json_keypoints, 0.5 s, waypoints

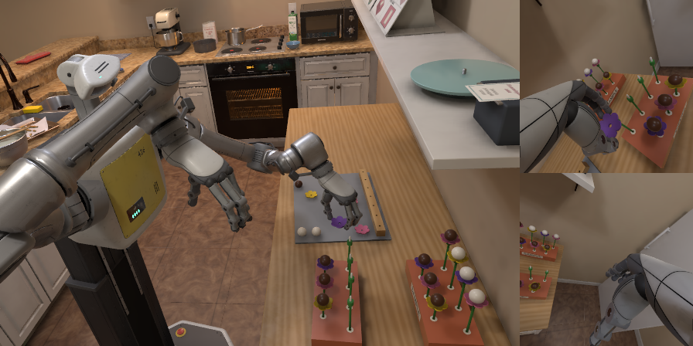R 464 -199 1348, 0 0 -100, 95 -32 0, 104, tips 9 -10 133, 25 112 135, 7 113 135, -11 113 131. L 636 183 1031, 0 0 -100, -93 38 0, 45, tips 13 -19 134, 26 -80 135, 7 -81 135, -11 -45 64. Base. Camera 754 -713 1776, -31 79 -53, 95 30 -11
{"right": {"points": [464.1, -198.4, 1467.9, 405.9, -178.8, 1347.7, 523.0, -218.7, 1348.1], "thumb": [8.8, -10.0, 133.1], "index": [24.9, 112.3, 134.9], "middle": [6.5, 112.7, 135.3], "ring": [-11.4, 113.1, 131.3]}, "left": {"points": [636.8, 183.1, 1151.2, 606.3, 195.7, 1031.3, 666.5, 171.1, 1031.0], "thumb": [13.4, -19.1, 134.3], "index": [25.9, -79.9, 135.4], "middle": [6.7, -80.8, 135.1], "ring": [-10.6, -44.8, 63.9]}, "base": [0.0, 0.0, 0.000]}

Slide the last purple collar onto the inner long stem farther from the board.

{"right": {"points": [464.1, -200.0, 1467.7, 405.8, -180.1, 1347.6, 522.9, -219.9, 1347.8], "thumb": [8.8, -9.9, 133.1], "index": [24.9, 112.2, 134.9]}, "left": {"points": [684.0, 38.4, 1149.5, 660.8, 47.8, 1029.5, 707.4, 28.7, 1029.5], "thumb": [11.4, -26.1, 133.3], "index": [25.2, -76.4, 134.8], "middle": [6.9, -77.7, 134.4], "ring": [-10.6, -44.3, 64.7]}}
